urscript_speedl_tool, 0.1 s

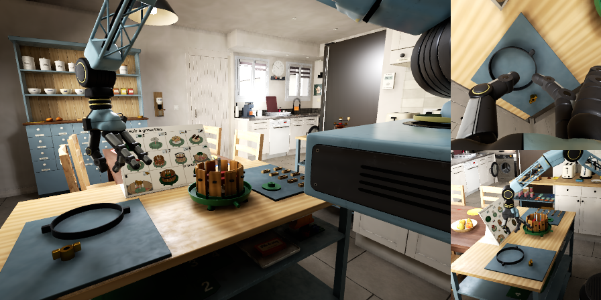R -369 181 695, 3 100 0, 95 -2 -30, 24, tips 0 -25 176, 30 122 159, 0 22 178, -30 125 157. Camera 360, 0 19 98, 100 2 0

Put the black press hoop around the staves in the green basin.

speedl(in_tool([-0.123, -0.106, 0.227, 0.09, -0.06, -0.15]), a=5)
rq_move(215)
set_thumb([0.000, 0.000, 0.000])
set_index([0.000, 0.000, 0.000])
set_middle([0.000, 0.000, 0.000])
set_ring([0.000, 0.000, 0.000])
